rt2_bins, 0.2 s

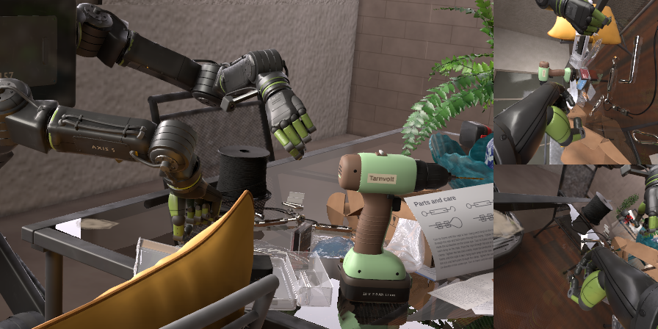R 555 -21 5, 0 4 -100, -33 94 4, 2, tips 18 34 106, 19 56 108, 6 45 63, -10 41 56, -22 42 51. L 610 250 118, 56 24 -80, -47 88 -6, 13, tips 17 -27 106, 17 -67 107, 7 -43 74, -10 -40 66, -21 -40 59. Camera 1435 -1062 481, -57 78 -24, 80 60 7

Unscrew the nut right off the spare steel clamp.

0 128 127 131 128 128 75 246 128 130 127 128 129 128 128 127 132 128 127 132 128 128 130 128 128 128 128 128 128 219 128 128 128 128 128 128 128 128 128 128 128 128 128 128 128
